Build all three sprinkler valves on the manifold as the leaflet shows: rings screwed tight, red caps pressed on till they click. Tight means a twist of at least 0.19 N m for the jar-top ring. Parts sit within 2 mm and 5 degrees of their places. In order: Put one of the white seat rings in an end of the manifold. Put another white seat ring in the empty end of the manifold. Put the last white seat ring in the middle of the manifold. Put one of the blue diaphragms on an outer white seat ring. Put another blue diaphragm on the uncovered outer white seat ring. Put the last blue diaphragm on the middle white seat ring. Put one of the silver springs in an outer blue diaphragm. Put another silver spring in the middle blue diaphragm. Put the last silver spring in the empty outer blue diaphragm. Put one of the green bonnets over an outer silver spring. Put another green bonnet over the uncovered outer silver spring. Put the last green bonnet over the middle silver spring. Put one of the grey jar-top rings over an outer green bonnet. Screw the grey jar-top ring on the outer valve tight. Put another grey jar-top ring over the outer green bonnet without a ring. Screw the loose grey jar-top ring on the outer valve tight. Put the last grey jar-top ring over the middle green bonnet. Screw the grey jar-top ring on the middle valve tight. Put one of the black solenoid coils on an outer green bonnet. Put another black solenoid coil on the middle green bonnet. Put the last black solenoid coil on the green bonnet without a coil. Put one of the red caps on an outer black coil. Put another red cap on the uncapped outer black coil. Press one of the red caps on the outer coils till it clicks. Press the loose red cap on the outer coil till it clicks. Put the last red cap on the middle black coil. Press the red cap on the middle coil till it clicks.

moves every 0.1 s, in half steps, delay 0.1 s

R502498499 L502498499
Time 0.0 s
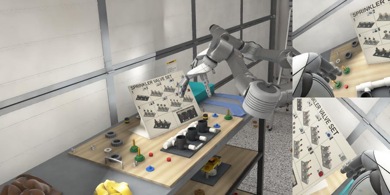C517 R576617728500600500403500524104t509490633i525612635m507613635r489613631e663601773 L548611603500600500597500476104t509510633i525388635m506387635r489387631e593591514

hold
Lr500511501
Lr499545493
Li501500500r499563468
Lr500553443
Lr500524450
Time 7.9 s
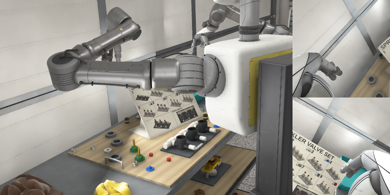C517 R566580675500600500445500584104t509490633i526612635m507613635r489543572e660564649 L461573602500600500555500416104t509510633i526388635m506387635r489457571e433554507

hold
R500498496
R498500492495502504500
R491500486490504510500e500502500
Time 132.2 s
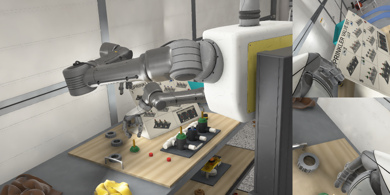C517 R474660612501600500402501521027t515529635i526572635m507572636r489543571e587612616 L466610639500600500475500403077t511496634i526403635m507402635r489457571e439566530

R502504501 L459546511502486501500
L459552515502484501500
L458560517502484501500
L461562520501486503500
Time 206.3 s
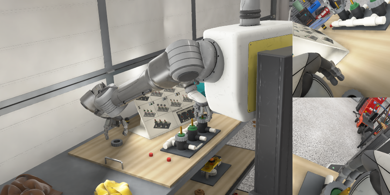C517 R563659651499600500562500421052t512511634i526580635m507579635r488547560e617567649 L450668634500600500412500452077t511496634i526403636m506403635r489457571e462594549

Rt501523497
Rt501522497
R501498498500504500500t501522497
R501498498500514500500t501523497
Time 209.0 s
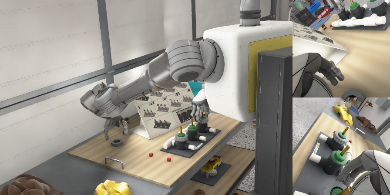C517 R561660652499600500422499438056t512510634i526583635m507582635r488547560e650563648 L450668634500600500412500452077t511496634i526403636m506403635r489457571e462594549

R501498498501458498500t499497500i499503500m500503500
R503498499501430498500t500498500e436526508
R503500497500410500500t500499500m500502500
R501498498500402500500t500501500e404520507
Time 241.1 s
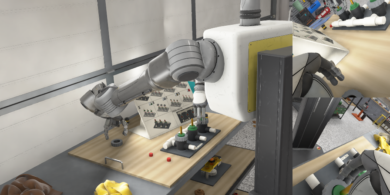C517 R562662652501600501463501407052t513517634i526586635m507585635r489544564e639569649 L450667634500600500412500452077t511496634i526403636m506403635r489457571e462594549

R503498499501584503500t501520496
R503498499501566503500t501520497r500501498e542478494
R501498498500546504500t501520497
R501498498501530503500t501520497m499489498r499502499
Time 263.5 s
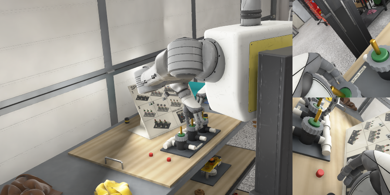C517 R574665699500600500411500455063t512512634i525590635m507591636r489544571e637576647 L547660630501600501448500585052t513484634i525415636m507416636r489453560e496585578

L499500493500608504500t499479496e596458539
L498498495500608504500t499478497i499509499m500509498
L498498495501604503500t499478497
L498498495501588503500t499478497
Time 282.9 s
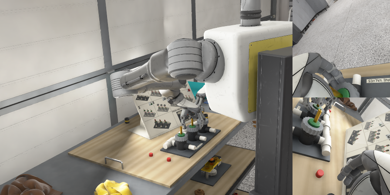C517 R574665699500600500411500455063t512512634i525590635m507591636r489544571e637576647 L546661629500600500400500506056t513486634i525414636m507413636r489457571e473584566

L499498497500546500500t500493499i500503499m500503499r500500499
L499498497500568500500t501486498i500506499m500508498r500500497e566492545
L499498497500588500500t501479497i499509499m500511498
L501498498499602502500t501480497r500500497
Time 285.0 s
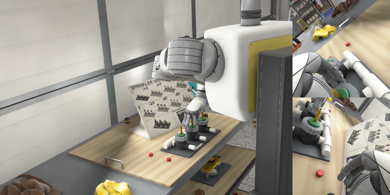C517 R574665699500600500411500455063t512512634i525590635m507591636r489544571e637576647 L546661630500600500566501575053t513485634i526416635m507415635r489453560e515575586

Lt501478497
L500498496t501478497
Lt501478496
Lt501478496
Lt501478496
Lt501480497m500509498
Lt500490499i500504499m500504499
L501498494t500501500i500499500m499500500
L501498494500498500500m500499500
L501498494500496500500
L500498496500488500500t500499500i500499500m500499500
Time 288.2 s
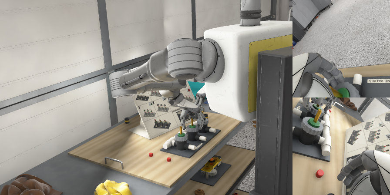C517 R574665699500600500411500455063t512512634i525590635m507591636r489544571e637576647 L546661629500600500400500500060t512488634i526412635m507411635r489456571e472584565

L499498497500506500500t501495500i500505500m500505500
L501498498500514500500i500505500m500505500
L499498497500526500500i500501500m500501500
L499498497500546500500t501489499i499505500m500504499r500500498
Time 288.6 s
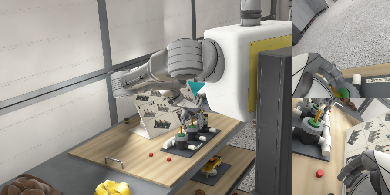C517 R574665699500600500411500455063t512512634i525590635m507591636r489544571e637576647 L546661629500600500400500507055t513486634i526415636m507414636r489456571e473584566

L499498497500568500500t501482497i499508499m500508498r500500497e564494544
L499498497499588502500t501480497i499511499m500510498r500500497
L502498496499602502500t501479496i499512498m500511497r500500497
L502498496499608502500t501480496r500500497e620484555
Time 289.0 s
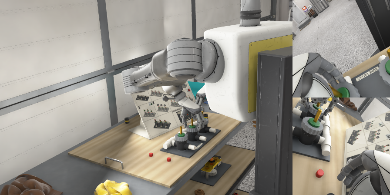C517 R574665699500600500411500455063t512512634i525590635m507591636r489544571e637576647 L546662630500600500417500556053t513483634i526414636m506414635r489456568e484583574

L500498496499608502500t501480497m500511498r500500497
L500498496501608503500t501479497r500499497
L500498496501610503500t501479497m500510498r500499497e599486527
L500498496501610503500t501478497r500499497
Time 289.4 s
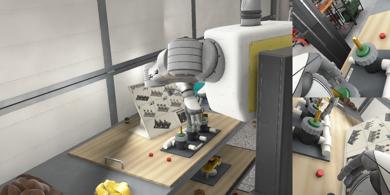C517 R574665699500600500411500455063t512512634i525590635m507591636r489544571e637576647 L546662630501600501480500598052t513484634i526416635m506415635r489456564e505581583

L500498496500606504500t501478496i499510499m500509498r500499497
L500498496500590504500t501478496
L500498496501572503500t501478496r500499499e520486509
L500498496501550503500t501478496r500499499
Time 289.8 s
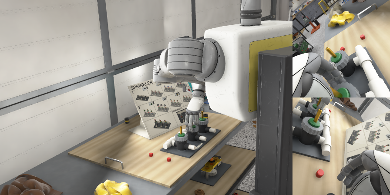C517 R574665699500600500411500455063t512512634i525590635m507591636r489544571e637576647 L546662630501600500548500588052t513484634i526416635m506416635r489455561e515578585

L500496496501532503500t501478497
L500498496500516500500t501478497
Lt501478496
Lt501478496
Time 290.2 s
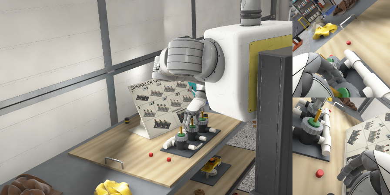C517 R574665699500600500411500455063t512512634i525590635m507591636r489544571e637576647 L546662630500600500565500576052t513484634i526416635m507415635r489454560e515576586

Lt501478496
Lt500484498i499508499m500507499
Lt500494500i500503500m500502500
Lt500501500i500499500m500499500
L500498496500498500500
L500498496500494500500i500499500m500499500
L500498496502482501500t500501500i500499500m500499500
L500498496502468501500t500502500i500497500m500497500
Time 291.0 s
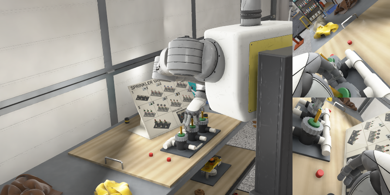C517 R574665699500600500411500455063t512512634i525590635m507591636r489544571e637576647 L546662629500600500562500578056t513486634i526414636m507414635r489454560e515576586

L497498497500440500500t500502500
L497498497500414500500
L497498497500400500500r500501503e485512494
L497498497500398500500t500499500r500501506
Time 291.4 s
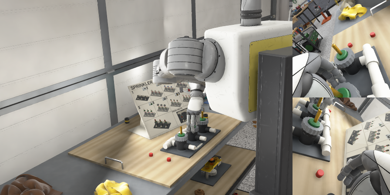C517 R574665699500600500411500455063t512512634i525590635m507591636r489544571e637576647 L546662629499600500518500598061t512488634i526411635m507411635r489454560e515579585

L497496497501398498500r500501507
L498498495501398498500r500501506e421514475
L497496497501398498500r500501505
L499496497502398496500r500501504
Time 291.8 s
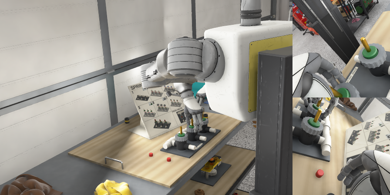C517 R574665699500600500411500455063t512512634i525590635m507591636r489544571e637576647 L546662629499600500456499590060t512488634i526411635m507411635r489455567e502581582

L499496497502398496500r500501502e401514451
L497498497502402496500
L498496495502416496500
L500496496503434497500
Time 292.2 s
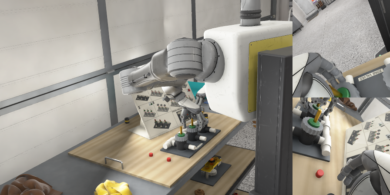C517 R574665699500600500411500455063t512512634i525590635m507591636r489544571e637576647 L546662630499600499405499530060t512487634i526411635m507411635r489457571e482583572

L502498496503454497500e463500474
L502498496503470499500
L500498496501486498500
hold
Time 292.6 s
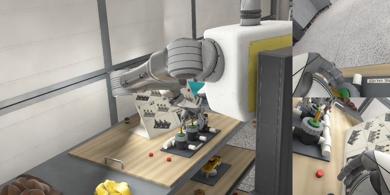C517 R574665699500600500411500455063t512512634i525590635m507591636r489544571e637576647 L546661629499600500400499500060t512487634i526411635m507411635r489457571e473583566

L499498497
hold
Lt500498500i500502500m500502500
L500498496502502501500t501495500i500505500m500505500
L499498497502506501500m500505500
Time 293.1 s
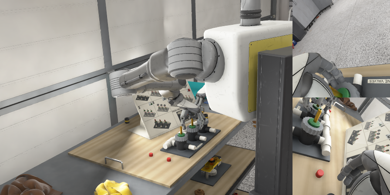C517 R574665699500600500411500455063t512512634i525590635m507591636r489544571e637576647 L546662629500600500400500499059t512487634i526412635m507411635r489457571e472583565

L499498497500514500500t500500499i500501500m500501500
L499498497500524500500t500493499i499503499m500503499
L499498497500546500500t501485498i499507499m500507498r500500497
L499498497499568502500t501479497i499510499m500510498
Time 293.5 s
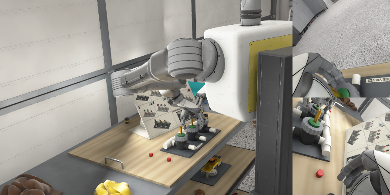C517 R574665699500600500411500455063t512512634i525590635m507591636r489544571e637576647 L546662629500600500400500509055t513485634i526414635m506414635r489457571e474583567

L501498498499588502500t501481497i499511499m500510498r500500497
L502498496499602502500t501480497i499512499m500512498r500500497e609488561
L502498496499608502500t501481497r500500497
L500498496499608502500t501480497i499511499m500511498r500500497
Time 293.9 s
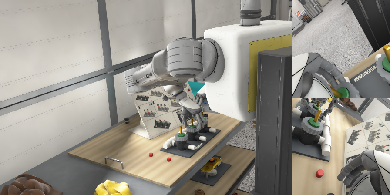C517 R574665699500600500411500455063t512512634i525590635m507591636r489544571e637576647 L546662630500600501423500563052t513483634i526415635m506415635r489457567e489583576

L500498496499608502500t501479497r500499497e616484539
L500500496501610503500t501479497r500499497
L500500496501610503500t501479497r500499497
L500498496500606504500t501479497m500510498r500499498e558490512
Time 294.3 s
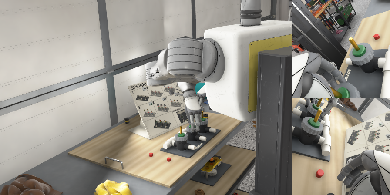C517 R574665699500600500411500455063t512512634i525590635m507591636r489544571e637576647 L546662630502600500490500599052t513484634i526416635m506415635r489456563e509580584

L500498496500590504500t501479497i499509499
L500498496501572503500t501478497r500498499
L500500496502550501500t501478497
L500498496502532501500t501478497e510492507
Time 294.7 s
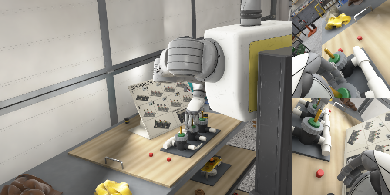C517 R574665699500600500411500455063t512512634i525590635m507591636r489544571e637576647 L546662630501600500552500585052t513484634i526416635m506416635r489454561e515578586

L500498496501516503500t501478497
Lt501478496
Lt501478496
Lt501478496
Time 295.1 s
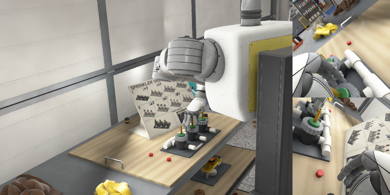C517 R574665699500600500411500455063t512512634i525590635m507591636r489544571e637576647 L546662630500600500564500577052t513484634i526416636m506416636r489453560e516576586

Lt500484498i499507499m500507498
Lt500495500i500502500m500502500
L500498496500498500500t500501500i500499500m500499500
L500498496500496500500
L500500496500494500500i500499500m500499500
L500500496500482500500t500501500i500499500m500499500
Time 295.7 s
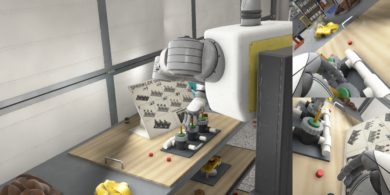C517 R574665699500600500411500455063t512512634i525590635m507591636r489544571e637576647 L546662630500600500562500578056t513486634i527414636m506414636r489453560e516576586

L500498496500466500500t500502500i500497500m500497500
L497498497500436500500t500503500i500497500
L497498497501408498500
L497498497501392498500t500500499i499499500r500502504e473510493
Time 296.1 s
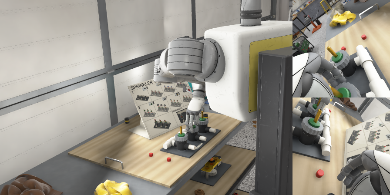C517 R574665699500600500411500455063t512512634i525590635m507591636r489544571e637576647 L546662629499600500533500595061t512489634i527411636m506412636r489453560e516578586

L497498497500390500500t500499500r500501506
L497496497500390500500r500501506
L498498495501390498500r500501506
L497496497502390496500t500499500e395514460
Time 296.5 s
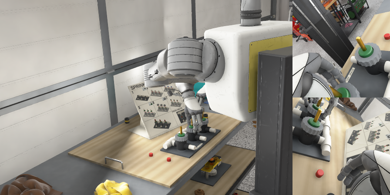C517 R574665699500600500411500455063t512512634i525590635m507591636r489544571e637576647 L546662629499600500456500590061t512488634i526411636m506411636r489455567e505581583

L497496497502392496500m501500500r500501504
L499496497502408496500r500501502
L500496496502428496500
L502496496501450498500
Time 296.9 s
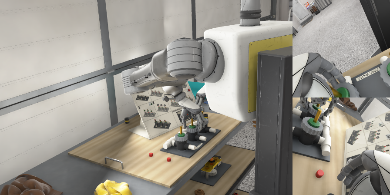C517 R573665699500600500411500455063t512512634i525590635m507591636r489544571e637576647 L546662629499600500408499539060t512487634i526411636m507411636r489456571e484583573

L500498496501468498500e473500482
L499498497503484499500
hold
hold
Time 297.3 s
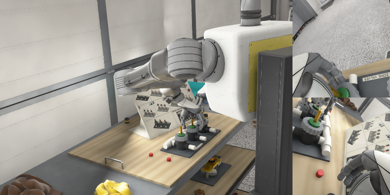C517 R574665699500600500411500455063t512512634i525590635m507591636r489544571e637576647 L546662629499600500402499519060t512487634i526411636m507411636r489457571e477583569

hold
L499498497501502498500t501497500i500503500m500504500
L499498497500506500500t501495500i500505500m500505500
L500498496500514500500m500505500
L500498496500524500500t499500500i500500499m500501500
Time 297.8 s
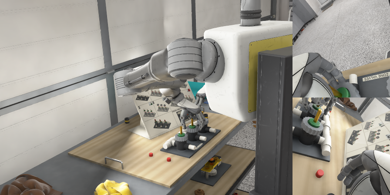C517 R574665699500600500411500455063t512512634i525590635m507591636r489544571e637576647 L546662629500600500402500521056t513485634i526413636m507413636r489457571e477583569

L499498497500542500500t500493500i500503500m500504499r500500499
L499498497500562500500t501484498i499507499m500507498r500500497
L502500496500582500500t501479497i499511499m500511497
L502500496499594502500t501480497r500500497e606482552
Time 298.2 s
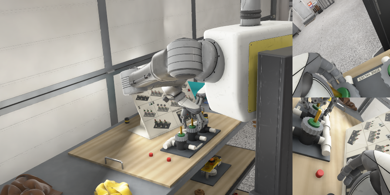C517 R574665699500600500411500455063t512512634i525590635m507591636r489544571e637576647 L546662630500600500412500548054t513484634i526414635m507414636r489457570e484584573

L502498496501598503500t501479496i499511499m500512497r500500497
L502498496501600503500t501479496r500500497
L501498494499602502500t501480497r500500497
L501498494498602504500t501479496r500499497e589488521
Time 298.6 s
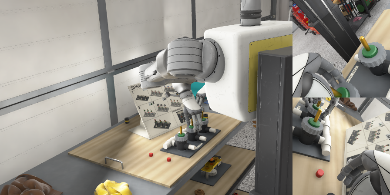C517 R574665699500600500411500455063t512512634i525590635m507591636r489544571e637576647 L546662630501600501462500593052t513483634i525415635m506415635r489457566e503581582

L498498495500602504500t501479496m501510498r500499497
L498498495501600503500t501478497r500499497
L495498496501588503500t501479496r500499498e525488506
L495496496501570503500t500479496
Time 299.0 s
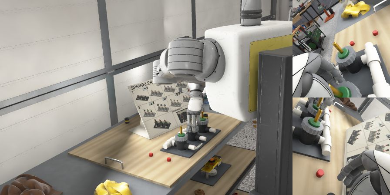C517 R574665699499600500411500455063t512512634i525590635m507591636r489544571e637576647 L547662630501600500532500595052t513484634i525415635m506416635r489455562e515579585

L498498495501548503500t500478496r500498499
L494498498501530503500t500479496m502507498
L497498497502516501500t500478496
Lt500478496
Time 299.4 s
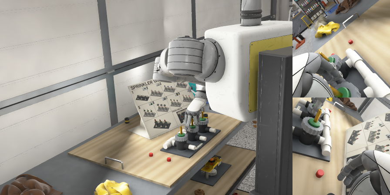C517 R574665699500600500411500455063t512512634i525590635m507591636r489544571e637576647 L546662629500600499563501577052t513484634i525415635m506417635r489453561e516577586

Lt500478496
Lt500478497
R500498496t500502500i500498500m500498499 Lt499483498i500507499m500506499
R498508495t501505500i500495500m500494499 Lt500494500i500502500m500502500
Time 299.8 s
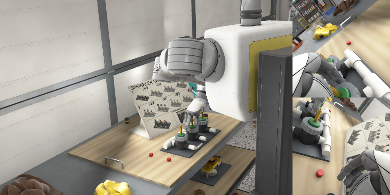C517 R574665699500600500411500455063t512512634i525590635m507591636r489544571e637576647 L546662629500600500565500576052t513484634i525415635m506417635r489453560e515577586

R498520495i500495500m500495500 Lt500500499i500499500m500499500
R498530495t501504500i500495500m500495500 Lt500500499
R498532495t501504500i500495500m500495500 L499496497t500500499i500499500m500499500
R500524496i500495500m500495500 Lt500500501i500499500m500499500
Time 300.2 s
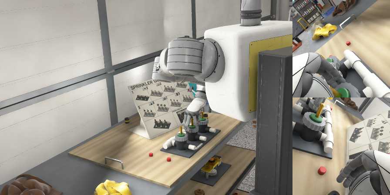C517 R573670698500600500411499455051t513517634i525584635m507584635r489544571e635579647 L546662629500600500565500576056t512487633i525414635m506415635r489453560e515577586

R500514496t501504500i500495500m500495500 L502490496t500502501i500497500m500497500
R500506496t501504500i500495500m500495500 L500476496t499503500i500496500m500495500
R501500494i500495500m500495500 L500460496m500496500
Rt501504500i500495500m500495500 L499444497t500501500r500502505
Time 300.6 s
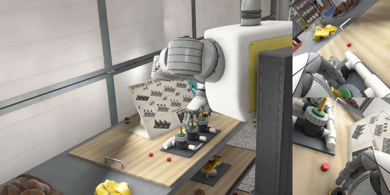C517 R573674699500600500411499455040t514521634i525578635m507577635r489544571e632582646 L546659629500600500566500575062t512490634i525411636m506411635r489453560e514575586

Rt501504500i500495500m500495500 L499434497t500499500i501499500m501499500r500503507e486460507
Ri500495500m500495500 L500444496i501500500r500503507e492460508
Rt501504500i500495500m500495500 L499458493498496499500r500501506e499462508
Rt501504500i500495500m500495500 L502472486498484499500t500499500e499466506
